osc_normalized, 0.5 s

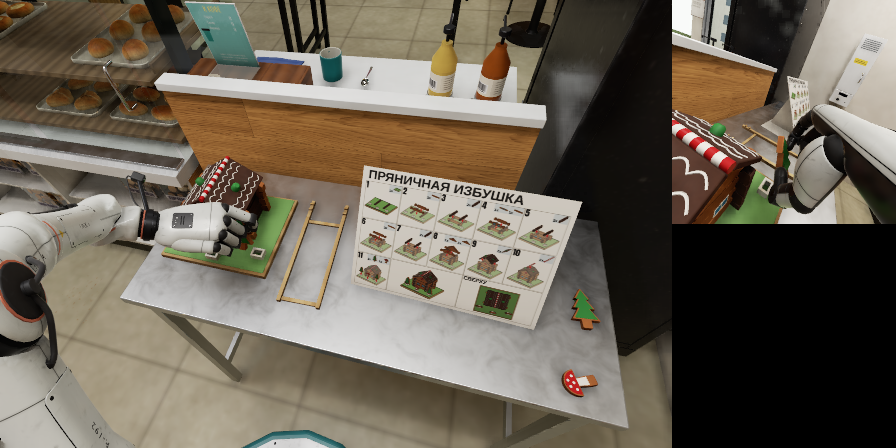R 626 -7 129, 26 -37 -89, -11 -93 36, 20, tips 24 37 155, 24 95 156, 9 64 89, -14 61 80, -31 59 73. Base. Camera 95 -279 837, 60 5 -80, -3 -100 -9

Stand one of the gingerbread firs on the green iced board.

[0.100, -0.099, -0.211, -0.026, -0.173, -0.032, 0.92, -0.001, 0.001, 0.001, 0.000, 0.000, 0.001, 0.000, 0.000, 0.000, 0.000, 0.000, 0.000, 0.000, 0.000, 0.000, 0.000, 0.000, 0.000]
